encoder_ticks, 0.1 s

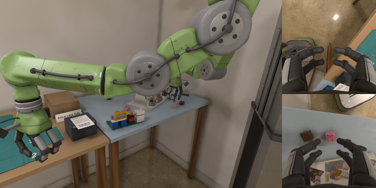R joints 49 -11 22 84 141 116 24, 307 -456 59, 0 0 -100, 37 93 0, 41, tips 18 -29 147, 18 28 147, -18 29 146, -18 -29 147. L joints 20 15 28 52 140 117 -62, 541 366 123, -1 0 -100, 100 -4 -1, 23, tips 19 19 130, 18 -20 130, -18 -19 131, -18 19 131. Torso joints 839. Base. Camera 126 629 467, 35 -88 -34, -92 -38 3
2604,1927,2293,3002,3654,3372,2320,41,18,-29,147,18,28,147,-18,29,146,-18,-29,147,2276,2218,2371,2635,3646,3383,1348,23,19,19,130,18,-20,130,-18,-19,131,-18,19,131,839,0,0,2048

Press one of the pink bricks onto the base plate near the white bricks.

2599,1932,2281,2994,3666,3351,2334,41,18,-28,147,18,29,147,-18,28,146,-18,-28,147,2276,2218,2371,2635,3646,3383,1348,23,19,19,130,18,-19,130,-18,-19,130,-18,19,130,839,0,0,2048
